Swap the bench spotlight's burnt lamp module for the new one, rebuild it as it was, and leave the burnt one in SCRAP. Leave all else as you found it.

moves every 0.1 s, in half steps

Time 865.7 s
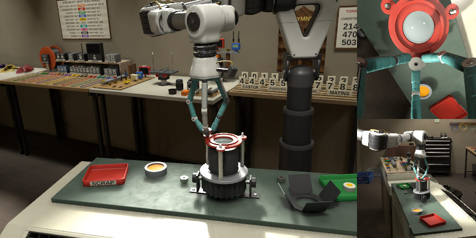C519 R516586469500600500411501455020t500484699i513508698m484508699e480513554

R502496504498354501500t500507498i492494498m511495497
R501496502498354501500t500508498i491494497m512495496e498492501
R501496502500352500500
R501496502500352500500t500509497i490494496m512495496
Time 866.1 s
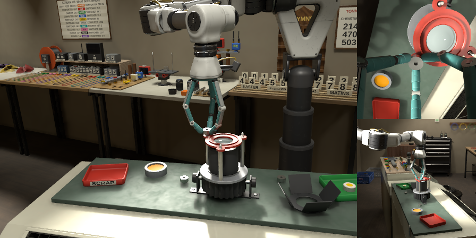C519 R516586470500600500473500404019t500484699i513508699m485508699e480513554

R501496502500352500500t500511496i488493495m514494495
R501496502500354500500t500512496i486492495m515493495
R500496500498354501500t500513496i485491494m516492494e500496500
R502496499498354501500t500512496
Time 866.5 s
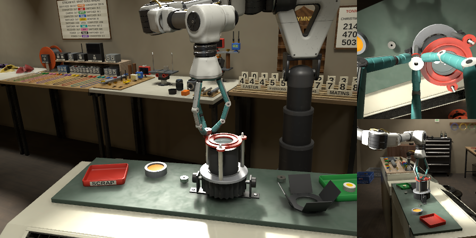C519 R516586470500600500553500415019t500485699i514507699m486508699e480512554

R502496499498352501500i485492494
R502496499498352501500
R502496499500352500500e498492501
R502496499500352500500
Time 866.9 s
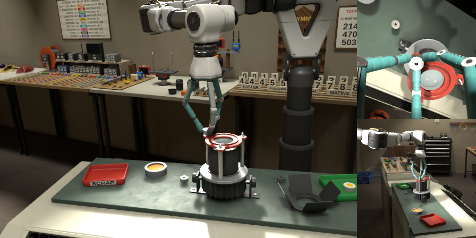C519 R515586470500600500598500483019t500485698i514507699m486508699e480512555

R504496498500352500500
R504496498498354501500
R504496498498354501500
R504496500498354501500
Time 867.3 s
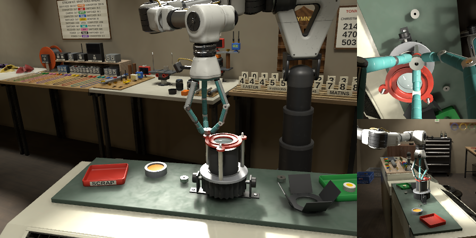C519 R515586470500600500579500561018t500485698i514507699m486508699e480511554

R504496500500352500500e498492501
R504496500500352500500i484492494m515490494
R504496500500352500500
R504496500499352498500
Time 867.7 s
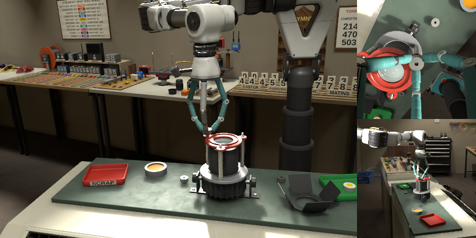C519 R515586470500600500508500600019t500485698i513508699m485508699e480510554

R505496502499360498500
R505496502500398500500
hold
Rt500511497i485491494m517491493
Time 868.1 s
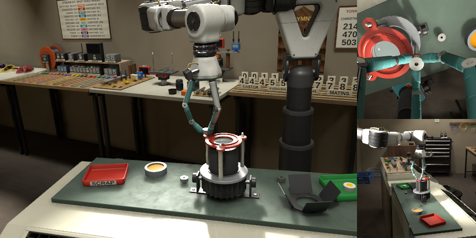C519 R515586469500600500457500590019t500485698i513508699m485508699e480510554

hold
hold
hold
R504496503499502498500t500505498i492495497m509495497
R504496503499510498500t500499500i499500500m500499500
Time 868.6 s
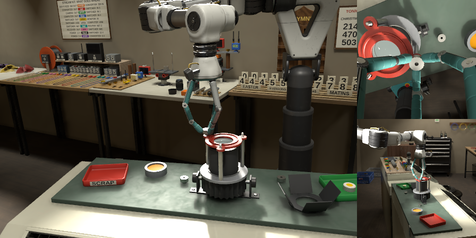C519 R515586469500600500455500589019t500485698i513508699m485508699e480510554

R504496503500550500500i501500500m499500500
R504496503500594500500t500499500i501501500m499501500e499498503
R504498503500628500500t500498500i501501500m498501500
R503498501500642500500t500497500i501502500m498501500
